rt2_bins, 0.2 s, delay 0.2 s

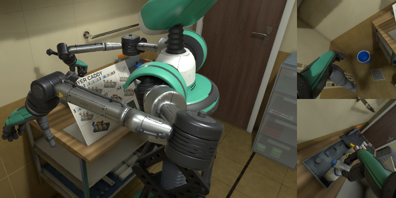R 595 -184 175, -1 0 -100, -3 -100 0, 14, tips 15 32 124, 24 61 125, 7 62 126, -10 42 56, -22 42 51. L 301 437 335, -1 0 -100, -100 0 1, 96, tips 15 12 123, 21 -106 124, 4 -106 125, -12 -107 122, -28 -104 102. Base. Camera -162 834 797, 27 -81 -52, -94 -34 4

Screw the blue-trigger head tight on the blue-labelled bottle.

0 128 128 134 128 128 143 212 127 118 130 129 133 129 129 134 130 128 127 128 128 128 128 128 128 128 128 128 128 0 128 128 128 128 128 128 128 128 128 128 128 128 128 128 128 128 128 128
